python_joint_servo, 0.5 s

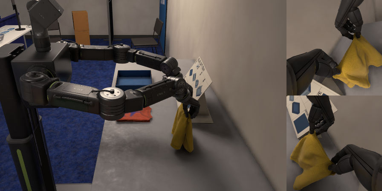R joints 85 24 -86 62 75 -54 17, 697 -100 200, 0 -1 -100, 91 41 -1, 1, tips 14 31 105, 18 44 106, 8 45 106, -11 38 102, -23 40 92. L joints 86 12 -87 53 74 -54 19, 700 23 199, -1 0 -100, -90 43 0, 0, tips 15 -32 105, 19 -45 106, 7 -44 106, -10 -38 102, -23 -40 92. Torso joints 746. Base. Camera 441 -1067 808, 4 89 -46, 100 -4 1
right.servo_j([1.489, 0.411, -1.505, 1.077, 1.302, -0.944, 0.298])
right.gripper.move(0.001)
right.move_thumb(0.014, 0.031, 0.105)
right.move_index(0.018, 0.044, 0.106)
right.move_middle(0.008, 0.045, 0.106)
right.move_ring(-0.011, 0.038, 0.102)
right.move_little(-0.023, 0.040, 0.092)
left.servo_j([1.497, 0.208, -1.518, 0.926, 1.290, -0.940, 0.339])
left.gripper.move(0.000)
left.move_thumb(0.015, -0.032, 0.105)
left.move_index(0.019, -0.045, 0.106)
left.move_middle(0.007, -0.044, 0.106)
left.move_ring(-0.010, -0.038, 0.102)
left.move_little(-0.023, -0.040, 0.092)
torso.move(0.746)
base.move(0.000, 0.000, 0.000)

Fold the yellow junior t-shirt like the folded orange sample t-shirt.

right.servo_j([1.452, 0.466, -1.550, 1.199, 1.235, -0.897, 0.401])
right.gripper.move(0.000)
right.move_thumb(0.019, 0.071, 0.080)
right.move_index(0.015, 0.022, 0.094)
right.move_middle(0.004, 0.033, 0.099)
left.servo_j([1.452, 0.270, -1.548, 1.066, 1.208, -0.910, 0.452])
left.move_thumb(0.019, -0.072, 0.080)
left.move_index(0.015, -0.020, 0.093)
left.move_middle(0.004, -0.033, 0.099)
left.move_ring(-0.010, -0.039, 0.102)
